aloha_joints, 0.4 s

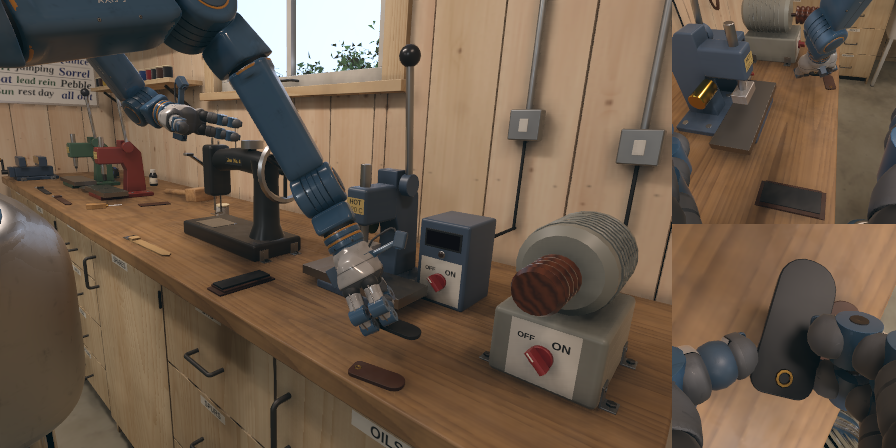R joints -19 72 -47 96 143 -19 10, 506 -361 65, 9 -57 -81, -90 -41 18, 26, tips 0 -25 108, 15 21 108, -15 26 110. L joints 15 36 -5 106 68 71 -52, 496 112 330, 21 -96 -20, -98 -22 3, 115, tips 0 72 116, 15 -71 117, -15 -71 117. Torso joints 339. Camera 46 -692 339, 71 67 -23, 69 -72 3
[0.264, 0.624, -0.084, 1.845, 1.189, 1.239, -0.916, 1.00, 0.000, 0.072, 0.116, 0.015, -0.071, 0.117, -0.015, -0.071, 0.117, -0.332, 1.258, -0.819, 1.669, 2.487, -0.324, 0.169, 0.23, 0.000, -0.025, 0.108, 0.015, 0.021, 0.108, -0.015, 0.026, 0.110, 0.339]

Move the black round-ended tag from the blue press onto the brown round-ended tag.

[0.264, 0.624, -0.084, 1.844, 1.189, 1.239, -0.916, 1.00, 0.000, 0.072, 0.116, 0.015, -0.071, 0.117, -0.015, -0.071, 0.117, -0.365, 1.315, -0.887, 1.800, 2.409, -0.165, 0.305, 0.10, 0.000, -0.021, 0.105, 0.015, 0.021, 0.108, -0.014, 0.020, 0.107, 0.340]
